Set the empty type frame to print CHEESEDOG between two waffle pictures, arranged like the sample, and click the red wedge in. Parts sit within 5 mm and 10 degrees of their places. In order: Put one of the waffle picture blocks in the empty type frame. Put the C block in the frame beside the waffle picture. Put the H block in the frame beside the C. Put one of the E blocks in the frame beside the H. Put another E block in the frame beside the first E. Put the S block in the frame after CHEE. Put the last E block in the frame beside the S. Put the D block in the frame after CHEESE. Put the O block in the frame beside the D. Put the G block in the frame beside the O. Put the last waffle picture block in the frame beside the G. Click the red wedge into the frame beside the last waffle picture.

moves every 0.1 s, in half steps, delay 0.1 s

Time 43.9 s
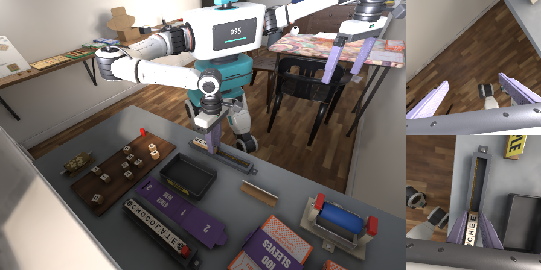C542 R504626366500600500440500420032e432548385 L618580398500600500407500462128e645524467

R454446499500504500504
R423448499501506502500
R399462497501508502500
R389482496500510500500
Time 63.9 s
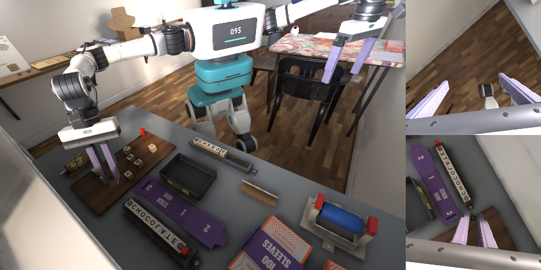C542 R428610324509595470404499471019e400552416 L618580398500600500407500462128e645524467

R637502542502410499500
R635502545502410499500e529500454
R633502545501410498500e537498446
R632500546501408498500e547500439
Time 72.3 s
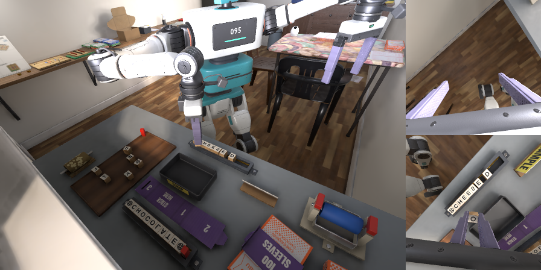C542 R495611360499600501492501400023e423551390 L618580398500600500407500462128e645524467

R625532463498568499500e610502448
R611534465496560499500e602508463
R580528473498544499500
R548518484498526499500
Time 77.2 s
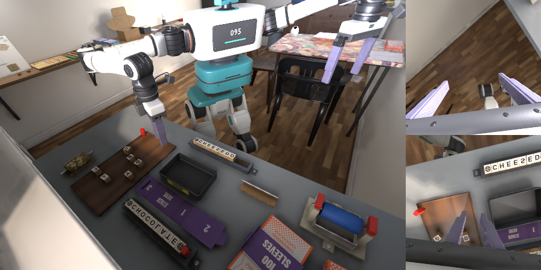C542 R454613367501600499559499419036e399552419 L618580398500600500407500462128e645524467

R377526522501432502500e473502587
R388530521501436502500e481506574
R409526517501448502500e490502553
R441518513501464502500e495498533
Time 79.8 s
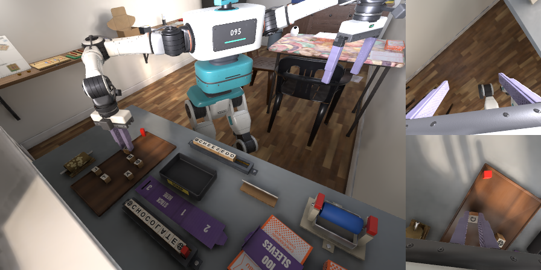C542 R418627374500600500597500476023e391551444 L618580398500600500407500462128e645524467

R502454499500502500500
R513446496500508500500
R533444493500518500500e502508477
R563452486500532500500
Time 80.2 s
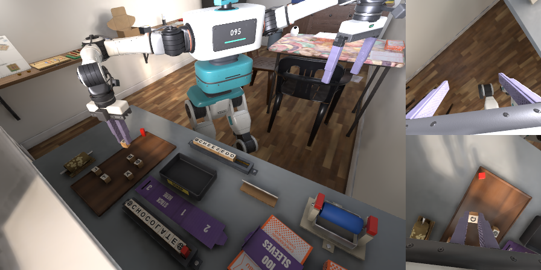C542 R419618374500600500596500473023e391551444 L618580398500600500407500462128e645524467

R593466478500550500500
R615480474502560499500
R625492473502566499500
R629498472499568498500
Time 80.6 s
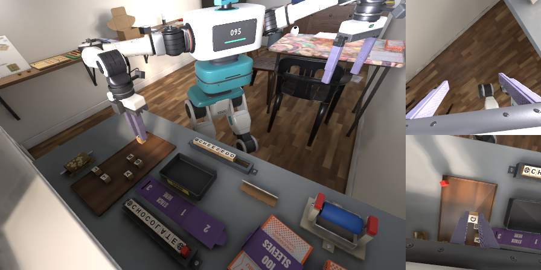C542 R442610369499600500578501437023e394552429 L618580398500600500407500462128e645524467

R629500472499568498500
R629502472499570498500
R629502470499570498500e575496404 Le500500500
R629500470498570499500
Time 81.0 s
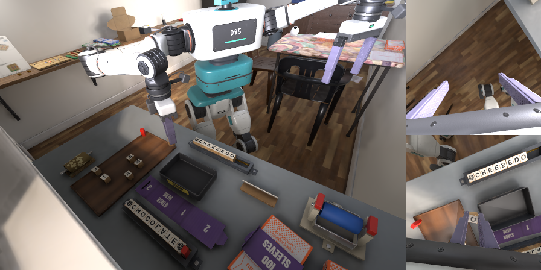C542 R467610363499600501541501409023e407553406 L618580398500600500407500462128e645524467

R629500470498570499500
R627510472499568498500
R627520472499568498500
R623528471498566501500
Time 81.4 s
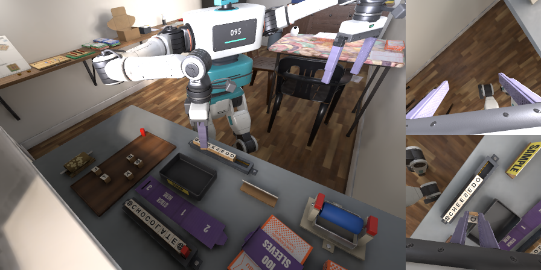C542 R500612356500600501483501401023e428552387 L618580398500600500407500462128e645524467

R615534474498562501500
R593532478498550499500e582506475
R560524485498534499500
R533512491497518497500
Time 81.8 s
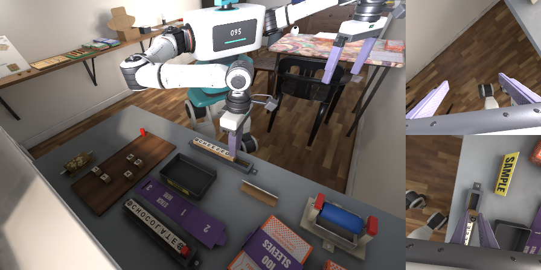C542 R523618351499600501445500417023e451554377 L618580398500600500408500462128e645524467

hold
R499500498500502500500
R498500499
R500500500500500500500
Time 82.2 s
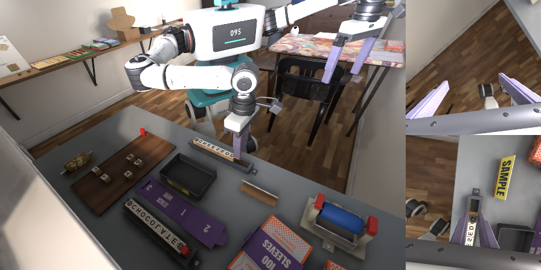C542 R525619351500600500440500420023e455554376 L618580398500600500407500462128e645524467

R500508500
R498522501
R498528501
R500524500
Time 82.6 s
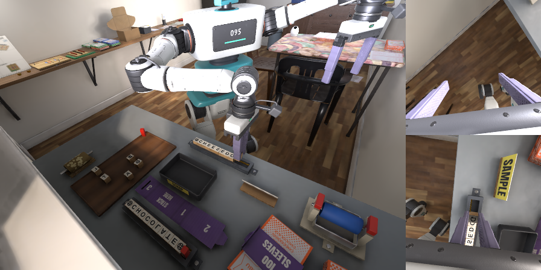C542 R525622351500600500440500420023e455555377 L618580398500600500407500462128e645524467

R500518500
R499512498
R496510499
R494512502
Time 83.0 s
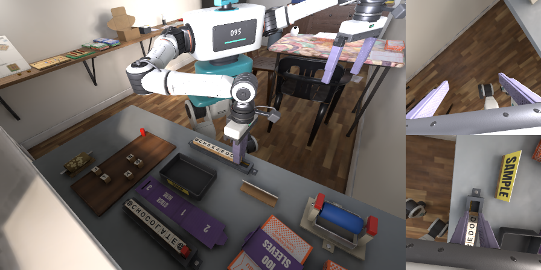C542 R525626350500600500440500420023e454557377 L618580398500600500407500462128e645525467

R495512504
hold
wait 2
R500502500500500500510
R500502500500500500509
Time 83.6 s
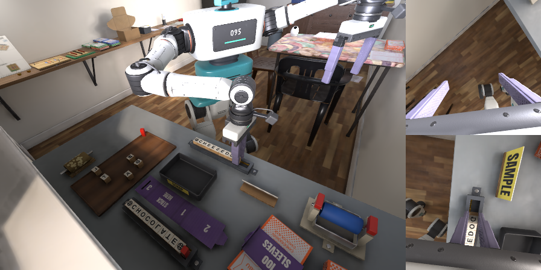C542 R524628351500600500440500420023e453558377 L618580398500600500407500462128e645525467

hold
R500500500
R500494500
R500486500
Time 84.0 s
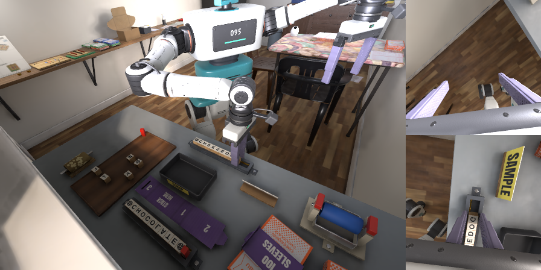C542 R524628351500600500440500420032e453558377 L618580398500600500407500462128e645525467

R494474500500506500500
R480462502500520500500
R455454502500542500504
R428454502500568500500
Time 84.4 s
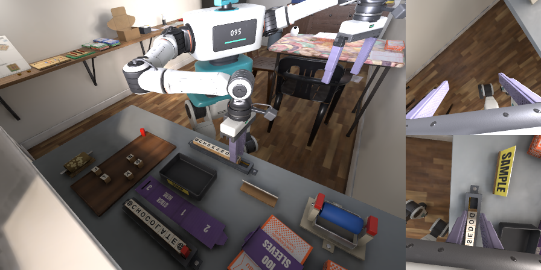C542 R522622351500600500434500424032e451556377 L618580398500600500407500462128e645525467

R405460504500590500500
R393470505502602499500
R389482504502606499500
R389492504502608501500
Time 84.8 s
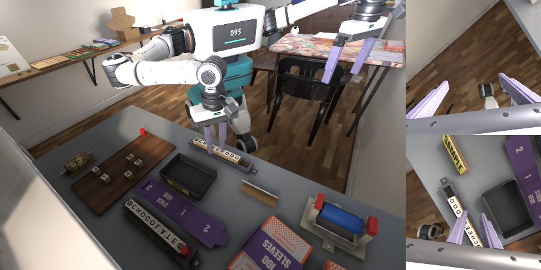C542 R505614352500600499405500469032e434553383 L618580398500600500407500462128e645525467

R389500504502608501500e424496553
R389502504501608502500e428494560
R387502505501608502500e433498563
R388502507501608502500e439500565
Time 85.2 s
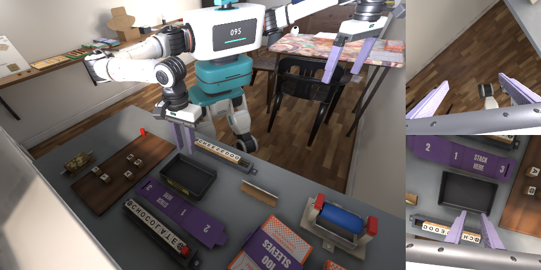C542 R481613353501600500413501550036e416552396 L618580398500600500407500462128e645524467

R389508504502608501500
R389516504502608499500
R393524505501604502500
R399530504501596502500
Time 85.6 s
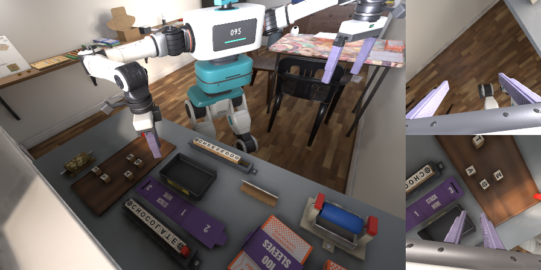C542 R455614354501600500479500598036e403553411 L618580398500600500407500462128e645524467

R420528502501576502500
R447520503501550502500
R471510502500528500500
R488504501
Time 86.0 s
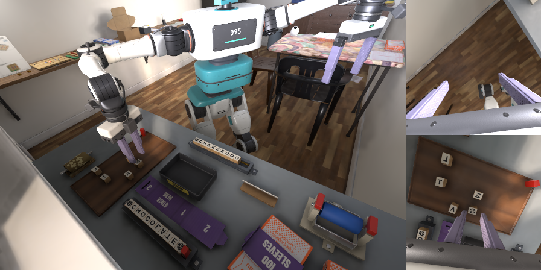C542 R435620355500600500546500589036e398552420 L618580398500600500407500462128e645524467

hold
hold
hold
hold
R502516499
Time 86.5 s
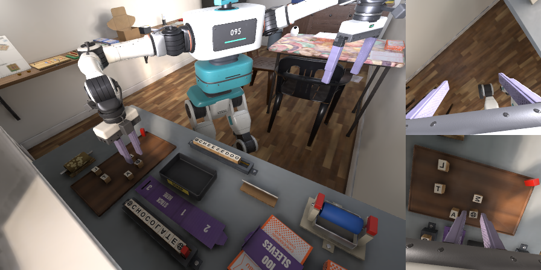C542 R433621355500600500550500586036e398552421 L618580398500600500407500462128e645524467

R502532499
R502534499500502500500
R500528500
R500518500
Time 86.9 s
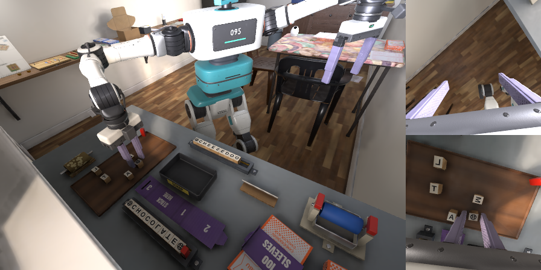C542 R433626355500600500551499586036e398553421 L618580398500600500407500462128e645524467

hold
hold
hold
R498500501498500501480
hold
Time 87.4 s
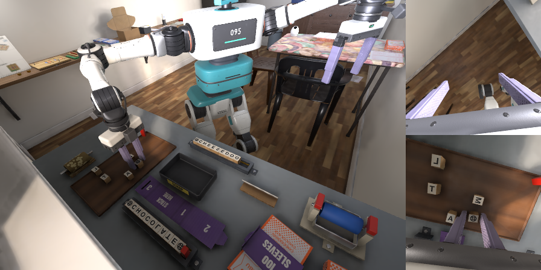C542 R433628355500600500551500586036e398553420 L618580398500600500407500462128e645524467

R500500500
hold
hold
hold
R500494500500500500492
